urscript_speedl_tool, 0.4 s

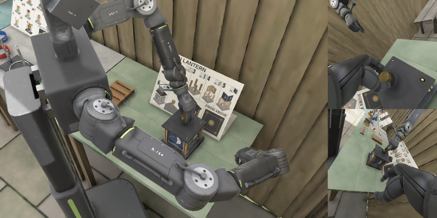R 284 966 548, 0 100 0, -44 0 90, 18, tips 12 17 105, 13 61 105, 5 36 62, -8 33 55, -18 33 50. L 99 1028 829, 1 100 0, -59 1 81, 24, tips 12 -20 105, 20 -56 106, 5 -57 105, -8 -33 50, -18 -33 45. Base. Camera 2020, 1 76 65, 100 -1 0

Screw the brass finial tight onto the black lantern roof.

speedl(in_tool([0.000, 0.000, 0.000, 0.00, 0.00, 0.00]), a=5) # right
rq_move(197) # right
set_thumb([0.000, 0.000, 0.000]) # right
set_index([0.000, 0.000, 0.000]) # right
set_middle([0.000, 0.000, 0.000]) # right
set_ring([0.000, 0.000, 0.000]) # right
set_little([0.000, 0.000, 0.000]) # right
speedl(in_tool([-0.001, -0.001, 0.002, -0.02, 0.00, 2.07]), a=5) # left
rq_move(227) # left
set_thumb([0.000, 0.000, 0.000]) # left
set_index([0.000, 0.000, 0.000]) # left
set_middle([0.000, 0.000, 0.000]) # left
set_ring([0.000, -0.002, -0.004]) # left
set_little([-0.001, -0.003, -0.001]) # left
set_base([0.000, 0.000, 0.000])
